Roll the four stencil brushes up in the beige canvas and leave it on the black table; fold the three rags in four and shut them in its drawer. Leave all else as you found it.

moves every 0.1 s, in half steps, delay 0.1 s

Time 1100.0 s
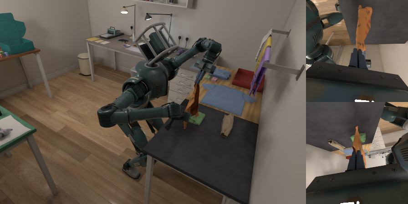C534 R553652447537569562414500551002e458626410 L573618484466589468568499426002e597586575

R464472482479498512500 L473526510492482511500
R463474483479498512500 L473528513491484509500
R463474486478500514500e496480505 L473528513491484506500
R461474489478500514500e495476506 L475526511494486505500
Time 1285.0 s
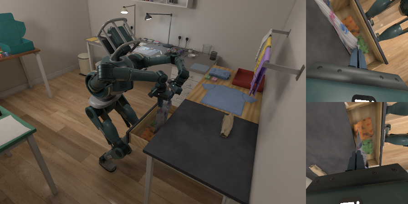C534 R526663481507599512413500550002e455592446 L543674518462591487466499594002e556625599

R537510480 L530512482
R535510478 L530510482498498499500
R535512478 L530510482
R535514478498500496500 L530510482501496498500
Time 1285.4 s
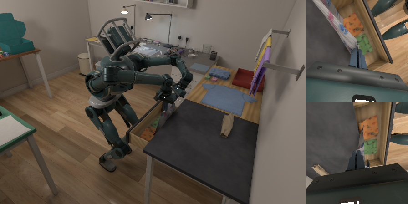C534 R533665476507599512413500550002e460596447 L549677515462591486465500594002e556626595

R534518480 L530512482501496498500
R532520479496500495500 L530516482498496496500
R532522479496502495500 L530518482497494493500
R534520480497502493500 L529520484499492492500e499502487
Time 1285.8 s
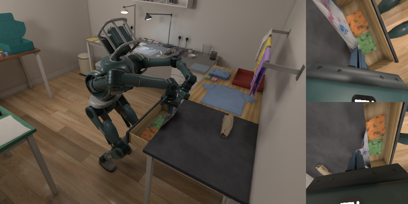C534 R541670472510599510413504550002e465599448 L556680511464592484462501593002e556628591

R534522480 L527522483499492492500e498500489
R532522479498500496500 L527522483496492492500e500502490
R532520479496500495500 L529520484496492492500
R534518480496500495500 L527520483499492492500
